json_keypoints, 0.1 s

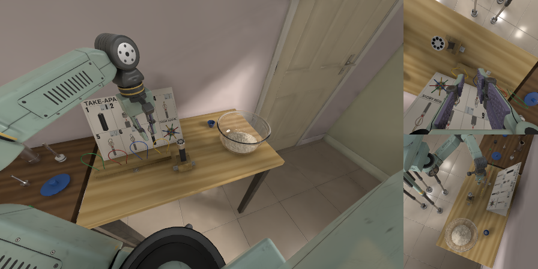R 632 -27 224, 0 -1 -100, -30 95 -1, 26. Base. Camera 230 -37 543, 65 -33 -69, -45 -89 0
{"arm": {"points": [631.8, -25.8, 343.5, 638.8, -48.9, 223.7, 624.8, -4.7, 223.4]}, "base": [0.0, 0.0, 0.000]}

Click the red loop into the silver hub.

{"arm": {"points": [656.0, 24.7, 334.5, 670.5, 7.2, 214.4, 640.6, 42.8, 214.7]}, "base": [-0.2, -0.1, 0.000]}
